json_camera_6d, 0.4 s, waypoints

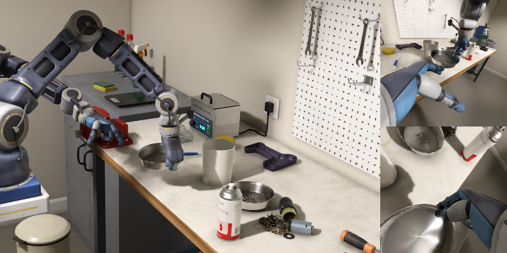R -57 121 1799, -21 61 76, 35 77 -53, 0, tips 12 33 104, 20 40 105, 5 43 105, -8 35 47. L -280 50 1879, 14 79 -60, -98 3 -19, 81, tips 13 11 103, 20 -89 104, 5 -90 105, -8 -34 55. Camera 836, 4 -94 -34
{"right": {"position": [-0.057, 0.121, 1.799], "rotation": [0.912, -0.154, 0.379, 0.350, 0.774, -0.527], "gripper": 0.000, "thumb": [0.012, 0.033, 0.104], "index": [0.020, 0.040, 0.105], "middle": [0.005, 0.043, 0.105], "ring": [-0.008, 0.035, 0.047]}, "left": {"position": [-0.280, 0.050, 1.879], "rotation": [0.132, -0.614, -0.778, -0.982, 0.027, -0.187], "gripper": 0.081, "thumb": [0.013, 0.011, 0.103], "index": [0.020, -0.089, 0.104], "middle": [0.005, -0.090, 0.105], "ring": [-0.008, -0.034, 0.055]}}

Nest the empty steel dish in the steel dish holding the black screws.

{"right": {"position": [-0.016, 0.128, 1.721], "rotation": [0.998, 0.049, -0.039, -0.062, 0.797, -0.601], "gripper": 0.000, "thumb": [0.019, 0.072, 0.078], "index": [0.014, 0.023, 0.095], "middle": [0.003, 0.024, 0.092], "ring": [-0.008, 0.035, 0.048]}, "left": {"position": [-0.280, 0.050, 1.879], "rotation": [0.132, -0.613, -0.779, -0.982, 0.026, -0.187], "gripper": 0.081, "thumb": [0.013, 0.011, 0.103], "index": [0.020, -0.090, 0.104], "middle": [0.005, -0.090, 0.105], "ring": [-0.008, -0.034, 0.055]}}
